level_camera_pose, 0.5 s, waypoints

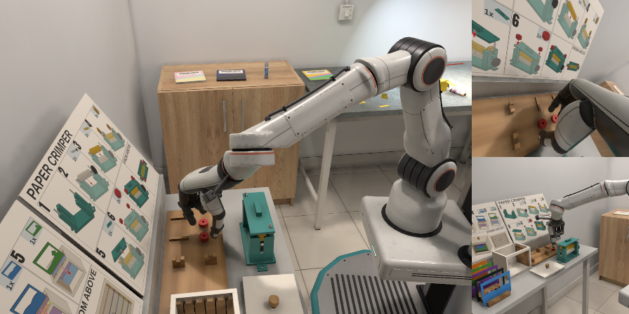R -89 618 681, 0 100 0, -78 0 62, 31, tips 21 30 176, 22 103 178, 9 62 105, -14 57 94, -30 55 85. Base. Camera 678, -1 53 85, 100 1 0
R478655420500600500422500562031t500500500i500500500m500500500r500500500l500500500 B500500500

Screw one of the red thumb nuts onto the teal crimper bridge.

R478662420501600500422501563022t500506500i500493500m499500500l501500499
